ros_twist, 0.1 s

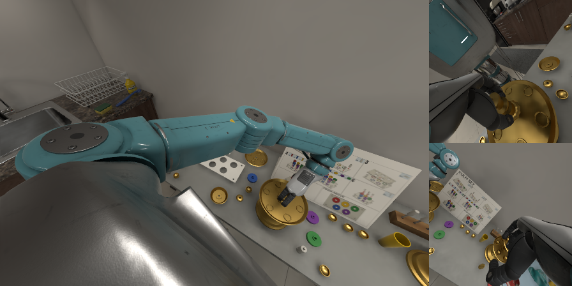R 406 -350 413, 0 0 -100, 98 20 0, 34, tips 15 13 110, 15 81 111, 6 43 75. L 424 42 182, 0 0 -100, 100 2 0, 39, tips 15 -19 124, 23 -73 125, 6 -74 125. Base. Head 48 47. Camera 81 59 696, 46 50 -73, 74 -67 0

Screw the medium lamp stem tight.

right_twist: {linear: {x: 0.000, y: 0.000, z: 0.000}, angular: {x: 0.00, y: 0.00, z: 0.00}}
right_gripper: {position: 0.034}
right_thumb: {thumb_x: 0.000, thumb_y: 0.000, thumb_z: 0.000}
right_index: {index_x: 0.000, index_y: 0.000, index_z: 0.000}
right_middle: {middle_x: 0.000, middle_y: 0.000, middle_z: 0.000}
left_twist: {linear: {x: 0.000, y: 0.000, z: 0.000}, angular: {x: 0.01, y: 0.00, z: 1.19}}
left_gripper: {position: 0.039}
left_thumb: {thumb_x: 0.000, thumb_y: 0.000, thumb_z: 0.000}
left_index: {index_x: 0.000, index_y: 0.000, index_z: 0.000}
left_middle: {middle_x: 0.000, middle_y: 0.000, middle_z: 0.000}
cmd_vel: {linear: {x: 0.000, y: 0.000}, angular: {z: 0.00}}
head: {pan: 0.00, tilt: 0.00}
